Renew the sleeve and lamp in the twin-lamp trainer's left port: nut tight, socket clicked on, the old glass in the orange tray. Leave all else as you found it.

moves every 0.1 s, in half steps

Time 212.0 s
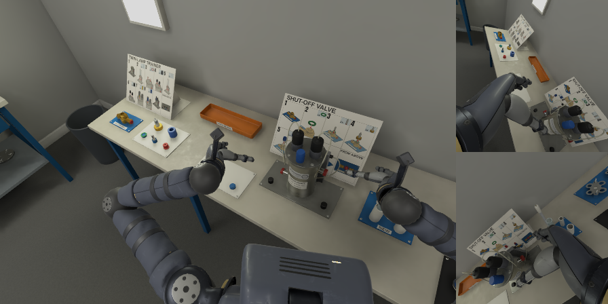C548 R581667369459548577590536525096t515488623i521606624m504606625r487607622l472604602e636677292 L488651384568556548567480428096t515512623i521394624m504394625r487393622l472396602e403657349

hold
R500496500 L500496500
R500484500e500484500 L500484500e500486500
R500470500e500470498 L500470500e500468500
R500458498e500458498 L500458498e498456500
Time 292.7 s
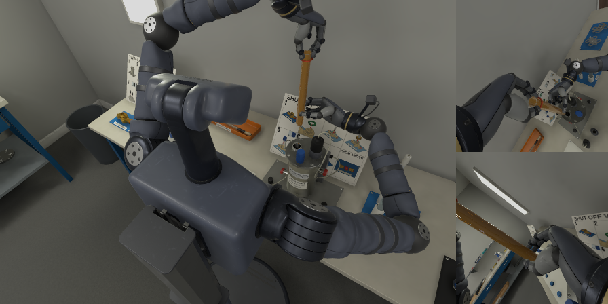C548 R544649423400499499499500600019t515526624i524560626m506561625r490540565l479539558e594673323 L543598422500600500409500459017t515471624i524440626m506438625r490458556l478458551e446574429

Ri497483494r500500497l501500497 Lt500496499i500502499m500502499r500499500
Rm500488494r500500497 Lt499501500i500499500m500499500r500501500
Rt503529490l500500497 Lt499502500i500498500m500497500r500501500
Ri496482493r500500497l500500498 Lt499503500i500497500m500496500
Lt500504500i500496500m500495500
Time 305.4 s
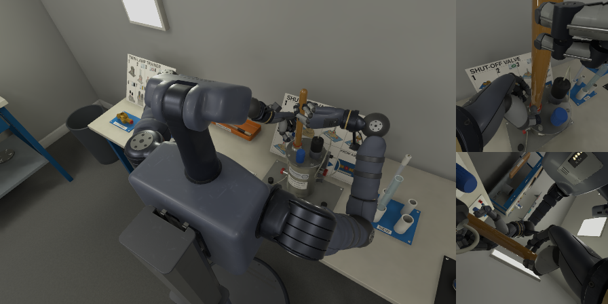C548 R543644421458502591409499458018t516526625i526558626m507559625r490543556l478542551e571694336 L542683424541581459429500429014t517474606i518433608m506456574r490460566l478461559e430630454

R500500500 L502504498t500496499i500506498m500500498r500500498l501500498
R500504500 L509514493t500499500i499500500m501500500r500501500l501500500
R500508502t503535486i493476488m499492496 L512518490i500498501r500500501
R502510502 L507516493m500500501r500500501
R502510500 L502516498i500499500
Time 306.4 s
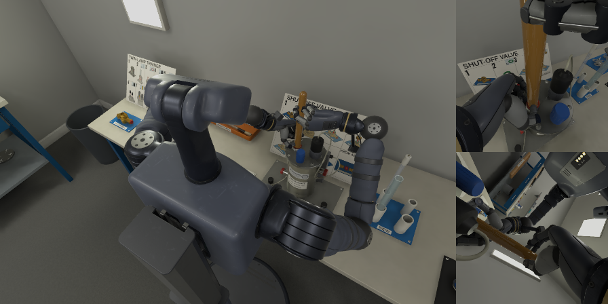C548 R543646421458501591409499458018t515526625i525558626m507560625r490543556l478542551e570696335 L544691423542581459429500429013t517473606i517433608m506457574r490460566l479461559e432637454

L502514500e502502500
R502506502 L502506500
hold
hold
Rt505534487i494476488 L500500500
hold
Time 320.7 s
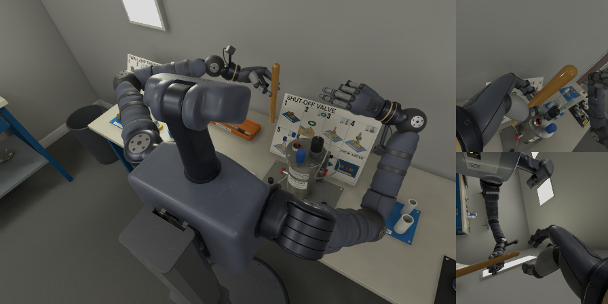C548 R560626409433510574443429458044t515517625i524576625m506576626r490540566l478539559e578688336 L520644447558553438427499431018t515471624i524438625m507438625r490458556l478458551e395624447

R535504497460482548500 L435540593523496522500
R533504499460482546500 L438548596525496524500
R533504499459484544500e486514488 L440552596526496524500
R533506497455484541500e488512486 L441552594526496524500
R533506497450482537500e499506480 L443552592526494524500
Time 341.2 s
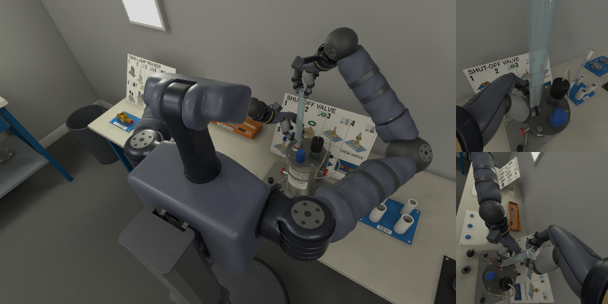C548 R543630423500600500464500593017t515530624i524561625m506562625r490543556l478541551e593633355 L543683424541581458428500430018t516471624i524438625m507438624r490458556l478458551e430634454

R502520502 L501520504
R502518502 L501518506
hold
L501508504
hold
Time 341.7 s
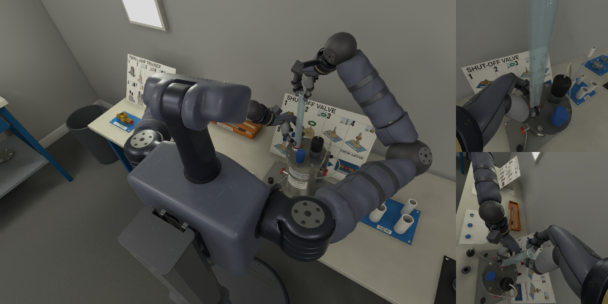C548 R543633423500600500464499593017t515530624i524561625m506562625r490543556l478541551e594635355 L543686424542581458428500430018t516471624i524438625m506438624r490457556l478458551e430636454

Lt500482495i499508498m499505498r499499499l500500499
R502506502t503521493i498491497m499488495 Lt499486497i499506499m499504499
Rt503523492i498490497m499487495 Lt500495499i500502500m500501500r500499500l501500500
Rt504524492 Lt500501500i500499500m501499500r501501501l500500501
Ri498489497 Lt500502500i500498500m501498500
Lt500503500i500496500m500496500
Lt500503500i500495500m500495500
Lt499512500i500487500m500486501r499501502l501502502
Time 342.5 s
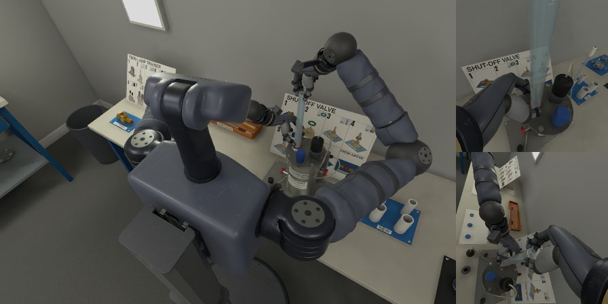C548 R543633423500600500464500593016t516530624i524561625m505562625r490543556l478541551e594635355 L543687425541581458429500430026t516475624i524434625m507435624r491458557l478458552e430636454

L500500500t499518500i500483500m500482501r499501506l501501503
Lt499514500i500485500m500485501l501502505
Lt499507500m500491500
Rt502523492 Lr500500502l500500503
Lr500500502l500500502
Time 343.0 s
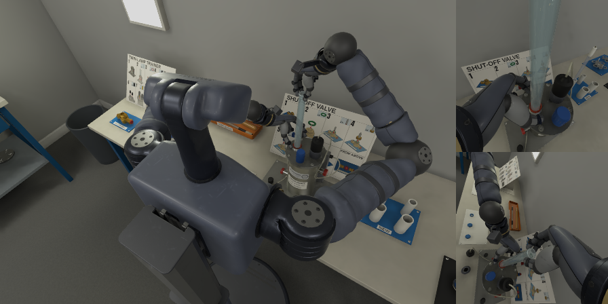C548 R543633423500600500464500593016t516530624i524561625m505562625r490543556l478541551e594635355 L543687425541581458429500430060t515491625i524416625m507416625r490459563l478461557e430636454

L498498502r500500502
L486490514r500500502l500500502
R500508500 L470482526502500502500e463472502
R498522500 L455480525509508506500l501500501e458456499
R498536500 L451484516517516509500
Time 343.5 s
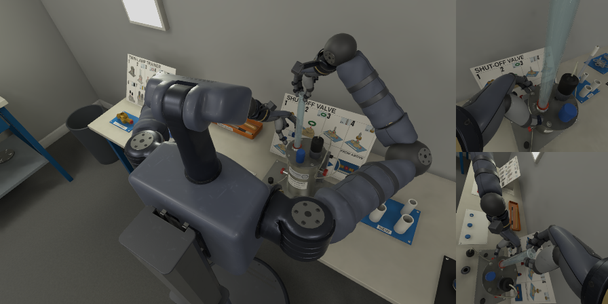C548 R543634423500600501464499593016t516530624i524561625m505562625r490543556l478541551e594636354 L537684429539583460427501432060t515491625i524416625m507416625r490459565l478460559e424631454

R502546500498498500500 L455490503520520511500
R504554501 L460496494524522514500
R502562500498504500500 L463500492526522516500
R502570498498510500500 L463500490526524516500
R500582500500514500500t501523492m500488495 L461500490524524516500
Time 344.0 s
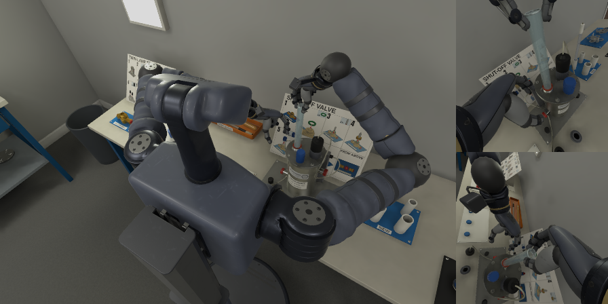C548 R543647423500600500466500594016t516530624i524561625m505562625r490543556l478541551e595644351 L524683428521594474414504449060t515491625i524416625m507416625r490459565l479461559e418621453

R500594500500516500500 L459500491524524516500
R502600500498518500500 L461500490526524514500
R502602500498518500500 L464508484526522514500e501470494
R502600498498518500500 L472530469522512514500e524488500
R502594498498516500500 L483554453520502513500
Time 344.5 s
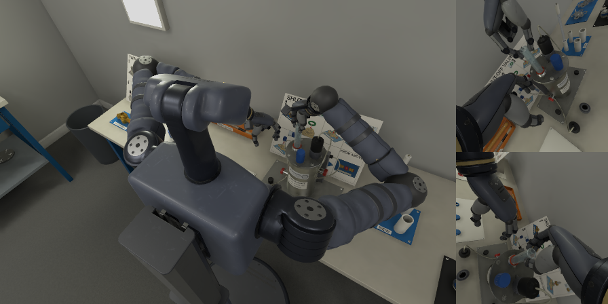C548 R543670423500600500482500598016t515530624i524561625m506562625r490543556l478541551e595657344 L513686424504600494406502466060t515491625i524416625m507416625r490459565l479461559e418615452

R502580498498512500500 L501574443513492510500
R502566498500508500500 L518582440505482505500
R502554500 L526584437502476500500
R500548498e496514489 L526584435500474500500e605586488
R500542498e498516488 L524586439500476500500e599586477
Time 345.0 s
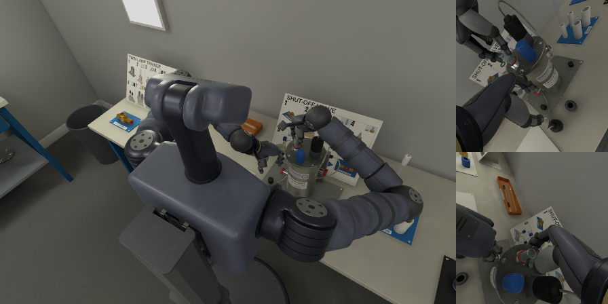C548 R543685423500600501488499599016t515530624i524561625m506562625r490543556l478541551e594664340 L517707407499600500413499451060t515491625i524416625m507415625r490459565l479461559e444633453

R500538498 L521588445500478500500e584590469
R500528500 L517592456500482500500e562586467
L511590469500488500500e540578468
L504576485500492500500e520558477
L501556496e506536487
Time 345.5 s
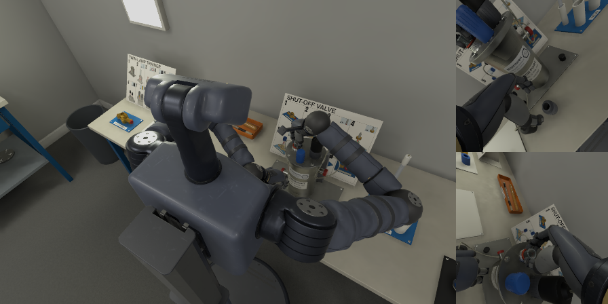C548 R543689423500600501488499599016t515530624i524561625m506562625r490543556l478541551e594666338 L521731397499600500421499439060t515491625i524416625m507415625r490459565l479461559e459654445

L500530500
hold
hold
hold
L502500502
Rt500517494i499492497m500491496 L502504502
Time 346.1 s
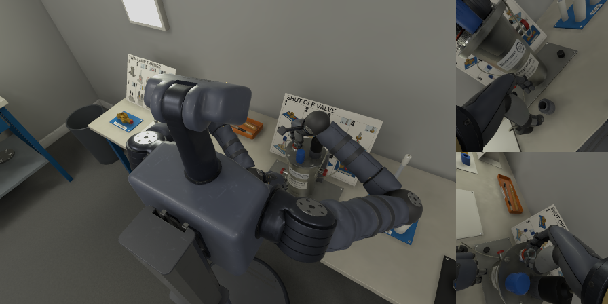C548 R543689423500600501488499599016t515530624i524561625m506562625r490543556l478541551e594666338 L521735397499600500421499439060t515491625i524416625m507415625r490459565l479461559e459657444

Rt500506499i500497499m500497499 L500522500e486528496
Rt500499500i500501500m500501500 L498540500e477550490
Rt500498500i500502500m500502500 L498552500500500498500e482548487
R500506500t501497500i499504500m500504500 L498552498e492534487
R502482498498500500500t500497500i500505500m500505501 L498546498e498524488
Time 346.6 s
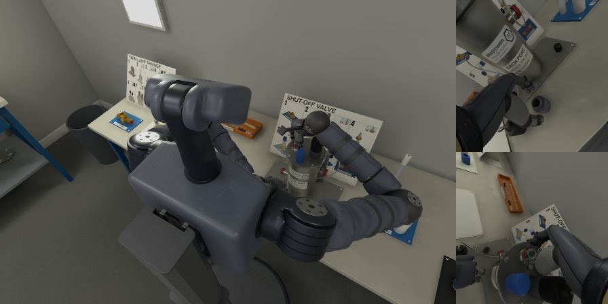C548 R543689423500600501488499599021t515527624i524563625m505563624r490543556l478541551e594666338 L521745396500600500421500439060t515491625i524416625m507415625r490459565l479461559e456666441

R502454498t500489500i500513500m500515501r500499502l500500503 L498536498
R500442500t500491500r500498506l500499503 L498520500
R498450500m501508500r500499504l501498506
R498472500t500498500
R500490500r500500502l500500503
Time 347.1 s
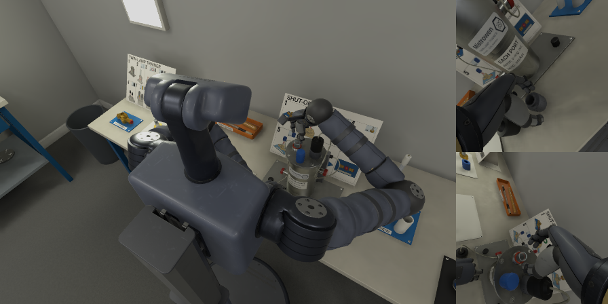C548 R543678423500600500488500599044t515517624i524576625m506577625r490541561l479540556e594660342 L520750396500600500421500439060t515491625i524416625m507415625r490459565l479461559e455669440

Rl500500502
Rr500500502l500500502
Rr500500502l501499502 Lt500496500i500505500m499504500
Rr500500502 Lt500489500i500512500m499512500
Rr500500502 Lt500489500i500512500m500512500
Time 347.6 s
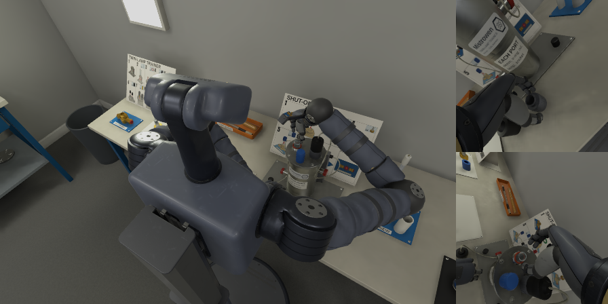C548 R543678423500600500488500599044t515517624i524576625m506576625r490541564l479539559e594660342 L520750396500600500421500439047t515485625i524423625m506423625r490459565l479461559e455669440

Lt500489500i500512500m500512500
Rr500499501 Lt500490500i500511500m500511500
Rr500499501 Lt500502500i500499500m500505500
Lt501496499i499502499m500501499
Lt502486497i499504499m500503498r500500498l500500498
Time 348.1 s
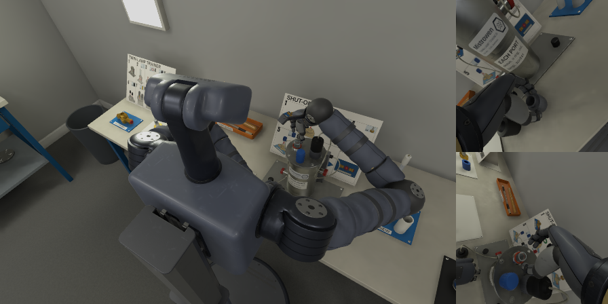C548 R543678423500600500488500599044t515517624i524576625m506576625r490540566l479539559e594660342 L520750396500600500421500439037t515482625i524429625m506430626r490459565l479461559e455669440

Lt502479495i499509498m500506497r500500497
Lt501482496l501500497
Lt501482496i499511498m500509497r500500497
Lt501482496r500500497l501500498
R500496500 L500496500t502481496i498512497m499510497l500500498
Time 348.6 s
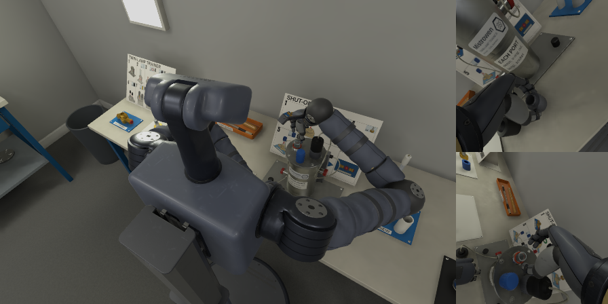C548 R543678423500600500488500599044t515517624i524576625m506576625r490540566l479539559e594660342 L520750396500600500421500439034t514479624i525429626m507430625r490459561l479461556e455669440

R500472500 L500478500r500500497l500500498
R502442500 L500454500l500500498
R509420497500502500500 L500430500t502479495r500499497l500499498e503462519
R522414491500504500500 L500412502l500499498e507448521
R554434480500510500500 L499402506500496500500r500499498l500499498e501446522
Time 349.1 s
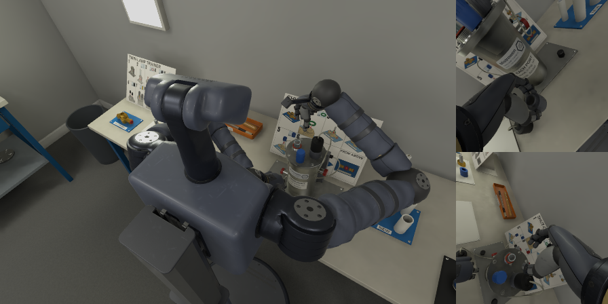C548 R547660422500600501490499600044t515517624i524576625m507576625r490540566l479539559e596652345 L520733397501600500421500439034t515480624i524430625m506431625r490459558l479460552e456661444

R586460471500516500500 L496398512500494500500e497444520
R598476467500518500500 L495398519500490502500e493440521
R600482467500518500500 L492398525500484502500r499499499l500499499e489444519
R598484469498518500500 L489398529500482500500e487442516
R596484469498518500500 L489400531500482500500e485440516
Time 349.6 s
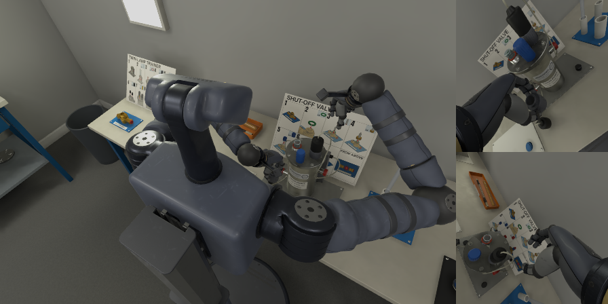C548 R574654414500600500508500600044t515517624i524576625m507576625r490540566l479539559e602648329 L518704403500600500430500429034t515480624i524430625m506431625r490458556l478458551e453645449

R596484467500520500500 L489400531500482500500e484440514
R598484467500520500500 L493400531500482500500e484440510
R599488465500518498500 L507404533500476502500
R599496465500516498500 L523412536500470502500
R597508463500514500500 L541430535500468500500e532440487
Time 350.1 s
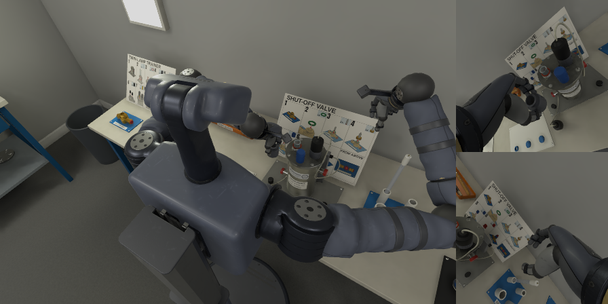C548 R601651404500600500524500597044t515517624i524576625m507576625r490540566l479539559e605645314 L520679412500600500448500415034t515480624i524430625m506431625r490458556l478458551e451630451

R595520460500514500500 L558450531500466500500e548424477
R592530456500512500500 L566464531502464500500e555430470
R586538455500510500500 L568474529502464500500e558456469
R575546459500508500500 L567486527500464500500e556466466
R562552467500506498500 L559500526500468500500e552476468
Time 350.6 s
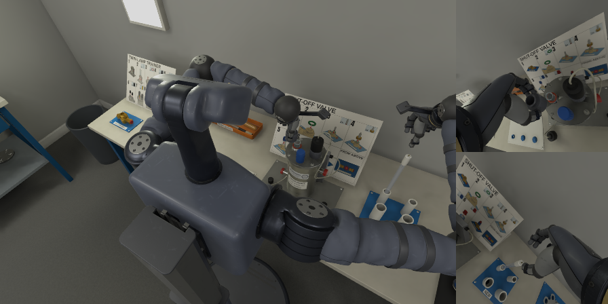C548 R625662393500600500533500594044t515517624i524576625m507576625r490540566l479539559e604645300 L538672420500600500479500402034t515480624i524430625m506431625r490458556l478458551e466615443

R535554481 L545520521500474498500e542502476
R513548494 L530532517500482498500
R500528500 L513524510502490500500
hold
L498500500500500498500
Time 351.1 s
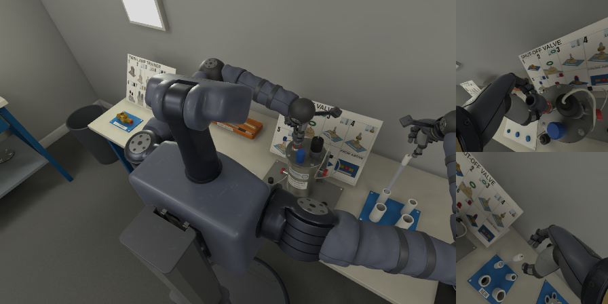C548 R628670392500600500534500594044t515517624i524576625m507576625r490540566l479539559e603646295 L543677424500600500491500400034t515480624i524430625m506431625r490458556l478458551e473617440

L498498498
R500502500 L498500498
R500518500 L498508500500490500500
R498536500 L498518500500482500500
R498544500500502500500 L500522498500482500500
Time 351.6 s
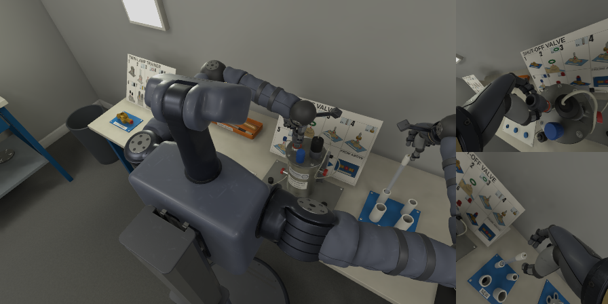C548 R628675391500600500534500594044t515517624i524576625m507576625r490540566l479539559e603647294 L543679423500600500499500400034t515480624i524430625m506431625r490458556l478458551e474618439

R498544500 L500522498500486500500
R498536500 L498520500500488500500
R498528500 L498520500500492500500
R498516502 L498518500500502500500
L500514500500514500500
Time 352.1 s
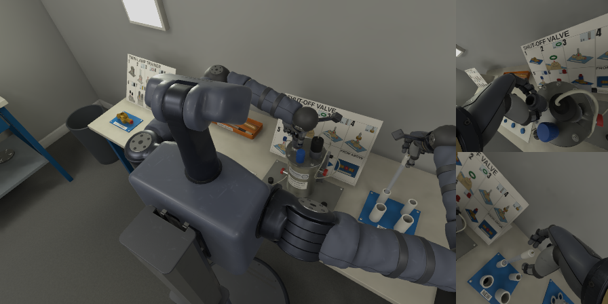C548 R627682391500600500535500594044t515517624i524576625m507576625r490540566l479539559e602649292 L543685423500600500504500400034t515480624i524430625m506431625r490458556l478458551e476622438

R500500500 L500510500500526500500
L498510500500534500500e477492515
L498510502500540500500e471490518
L498514500498548500500e464494521
L500516500498568500500t500479495r500499500
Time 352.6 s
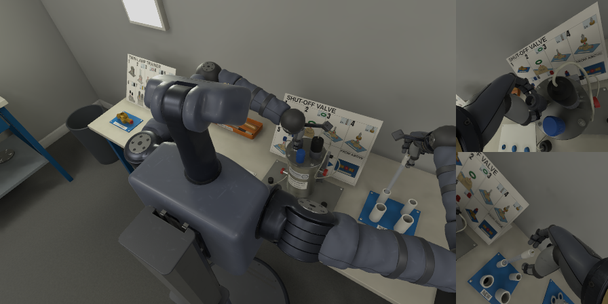C548 R627682391500600500535500594044t515517624i524576625m507576625r490540566l479539559e602649292 L543687423501600500466500406034t515480624i524430625m506432625r490458556l478458551e470621442

L502510502500590500500
L500508502500602500500e417500537
L498500498498604500500e418496532
L498500498500598500500
L498500498500588500500e451486513
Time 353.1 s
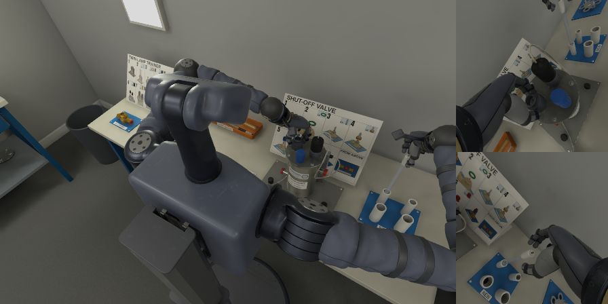C548 R628682392500600500535500594044t515517624i524576625m507576625r490540566l479539559e602649292 L543688423500600500405500470034t513479624i524429625m506431625r490457556l478458551e451620450

L498500500498568498500
L498500500498534498500
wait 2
Lt502484497i499510498m500508498
Lt501494499i500504499m500503499
Lt500501500i500499500m500499500
Lt500502500i500498500m500498500
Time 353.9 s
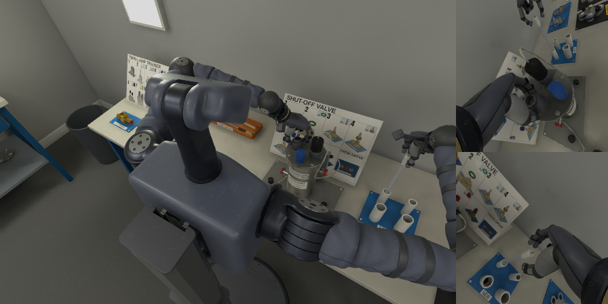C548 R627682391500600500535500594044t515517624i524576625m507576625r490540566l479539559e602649292 L543688423501600500400501492038t513481624i524427625m506429626r490457556l478458551e446619451

Lt500503500i500497500m500497500
Lt500504500i500496500m500496500
Lt501510500i500489500m500487499r500500503l500501501
Lt501508500i500491500m500489500r500500504l501502505
Lm501493500r500501504l500502504
Lt501501500r500502506l501502504
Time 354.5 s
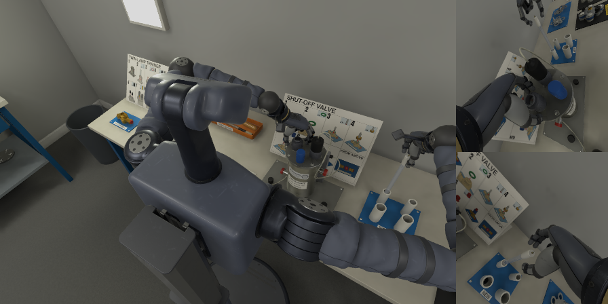C548 R627682391500600500535500594044t515517624i524576625m507576625r490540566l479539559e602649292 L543688423501600500400501492058t514490624i524417625m506416626r490457560l478460554e446619451

Lr500501504l501501504
Lr500500502l501500504
L500500500500496500500r500500502
L500500498500466502500r500501502e510514500
L500500498500434500500l500500501
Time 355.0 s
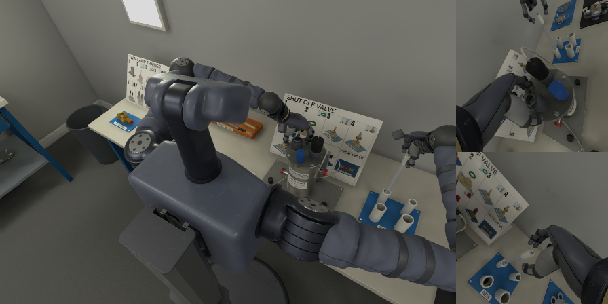C548 R627682391500600500535500594044t515517624i524576625m507576625r490540566l479539559e602649292 L543688423500600499402500482058t515490624i524417625m507417626r490459565l479461559e447620451

L512496504500446498500
L523492510
L523496522502496500500
L520500529
L519500531500500500500
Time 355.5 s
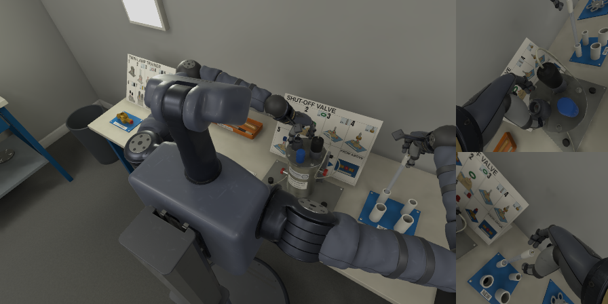C548 R627682391500600500535499594044t515517624i524576625m507576625r490540566l479539559e602649292 L547687427501600500409500458067t516499624i524417625m507417626r490460566l478461560e453621450

L522500528t499489501
L530500517t500485501
L534500503t504484501
R504502499500500502500 L532500489t508483501
L528500476t512486500
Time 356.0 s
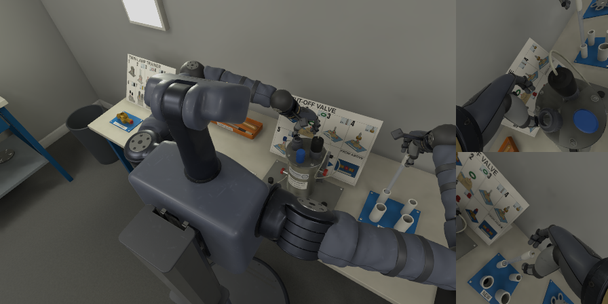C548 R627682392500600500535500594044t515517624i524576625m507576625r490540566l479539559e602649292 L553687431500600500409500458056t506487624i524417625m507417626r490460566l478461560e456622449

L517500466t513493500
L504502464t512501500
L489504468t510507501
L480504475t507511501
L474504488t502515501
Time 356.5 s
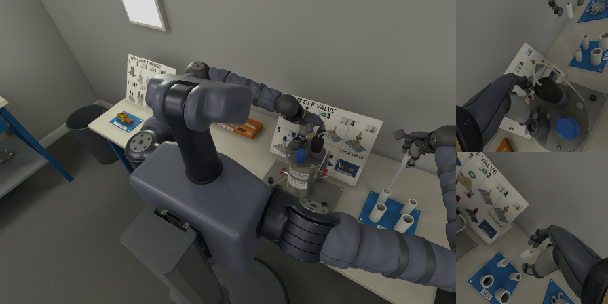C548 R628683391500600500535500594044t515517624i524576625m507576625r490540566l479539559e602649292 L555687424501600500409500459044t523476623i524417625m507417626r490460566l478461560e459623448

L470504497t497516501
L470504507t494516501e476492508
L473504518t493514500
L481504529t491510500
L491504533t490504500
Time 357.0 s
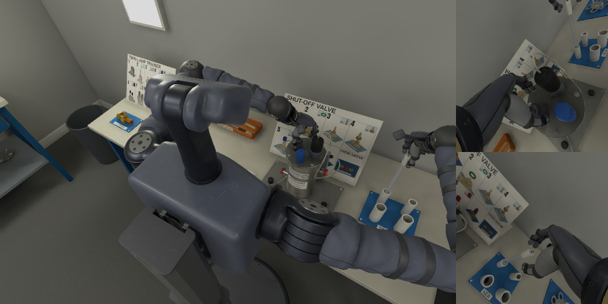C548 R628682391500600500535500594044t515517624i524576625m507576625r490540566l479539559e602649292 L549687424501600500409501458065t527496624i524417625m507417626r490460566l478461560e454622450

L503502533t488498501
L516502529t487493500
L525502520t486487500
L533502509t491482500
L526500500t499483500
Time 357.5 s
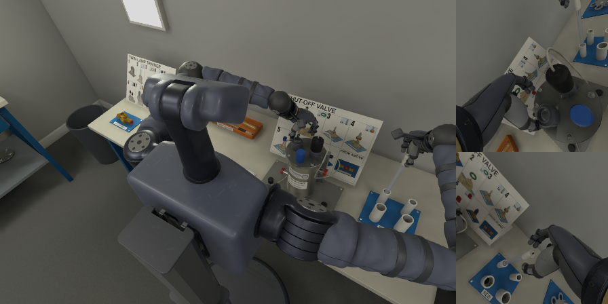C548 R627682392500600500535500594044t515517624i524576625m507576625r490540566l479539559e602649292 L551688431500600500409500458067t504498623i524417625m507417626r490460566l478461560e455623449

R503502496 L513500494t506485500
Lt509489501
L501498494t511493501
L501500496t512498501
Lt512501501
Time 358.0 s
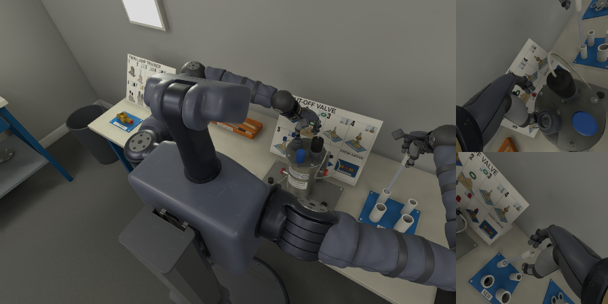C548 R627682392500600500535500594044t515517624i524576625m507576625r490540566l479539559e602649292 L553687431501600500409500458049t508481623i524417625m507417626r490460566l478461560e456623449

R502500500 L506502487t512504501
L514500478t511506501
L513502470t512509502
L503504466t511512502
L491504466t509515501
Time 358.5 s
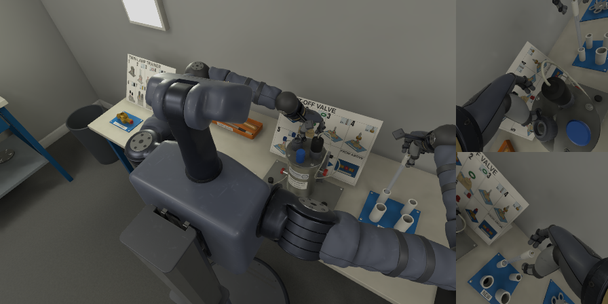C548 R628683392500600500535500594044t515517624i524576625m507576625r490540566l479539559e602649292 L556687427501600500409501459046t519478624i524417625m507417626r490460566l478461560e459623448

L480504473t504518501e498494500
L472504483t499517500
L468504495t496515500
L470502507t495509499
L475502516t494504499
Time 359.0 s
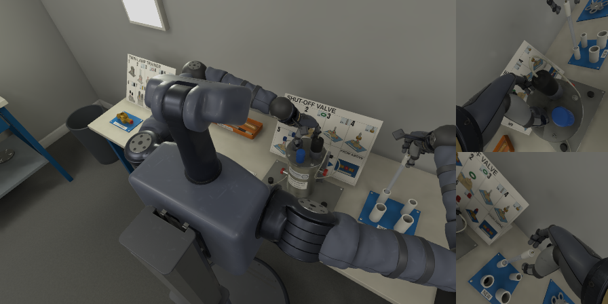C548 R627682391500600500535500594044t515517624i524576625m507576625r490540566l479539559e602649292 L550688424501600500409501458067t525498624i524417625m507417626r490460566l478461560e456622449

L484502522t492499500
L494502525t491495500
L504500527t489492500
L514500527t489489500
L527500521t491486500
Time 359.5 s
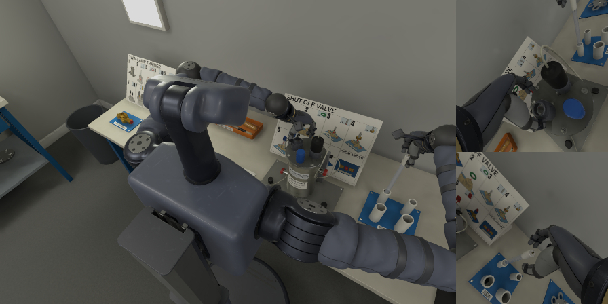C548 R627682391500600500535500594044t515517624i524576625m507576625r490540566l479539559e602649292 L548688429500600500409500458069t512501624i524417625m507417626r490460566l478461560e453623450

L533500507t498485500
L532500493t503485500
L527500480t508487501e526494490
L519500471t511491501
L507500467t514498501
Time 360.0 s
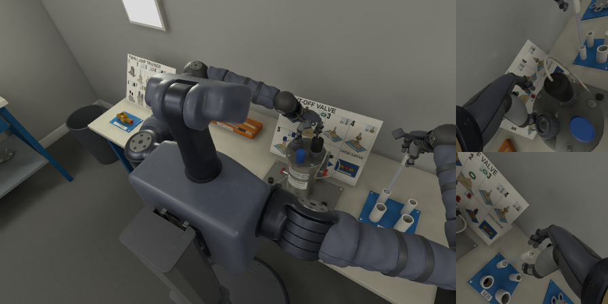C548 R627682392500600500535500594044t515517624i524576625m507576625r490540566l479539559e602649292 L555688429501600500409500459048t505479623i524417625m507417626r490460566l478461560e458622448

L495502465t514505502
L485504467t513511502
L473506478t510516502
L467506491t504519502
L469506505t497519501
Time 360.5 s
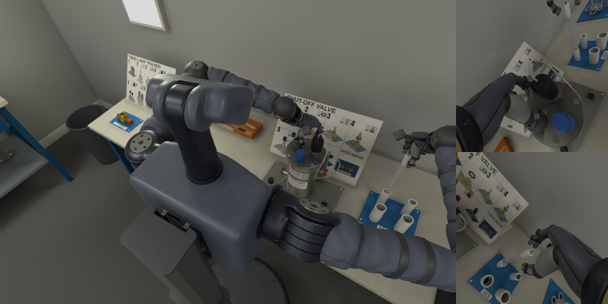C548 R628683391500600500535500594044t515517624i524576625m507576625r490540566l479539559e602649292 L552687423501600500409500458050t527482624i524417625m507417626r490460566l478461560e458622448

L471504516t495517500
L473504514t493511499
L473502504t491505500
R500500500 L475502494t490500500
L478504488t493493501
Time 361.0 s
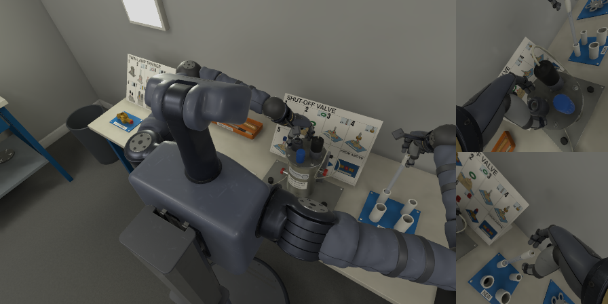C548 R627682392500600500535500594044t515517624i524576625m507576625r490540566l479539559e602649292 L545688424501600500409501458067t519499624i524417625m507417626r490460566l478461560e452622450

L485506492t496492500
Lt499493500
Lt500496500
hold
Lt500498500i500502500m500502500
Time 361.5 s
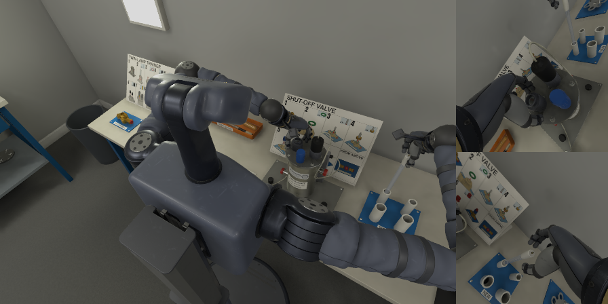C548 R627682392500600500535500594044t515517624i524576625m507576625r490540566l479539559e602649292 L543689423501600500409500458058t515490624i524417625m507417626r490460566l478461560e451623451

L500500498500472500500t500491500i500510500m500510500e521496493
L500500498500434500500t500488500i500512500m500512500
L500500498500414500500t500489500i500512500m500513500e569500474
L502500500500408500500t500490500i500512500m500511500
L502498500500406502500t501499500i499502500m500502499e579508462
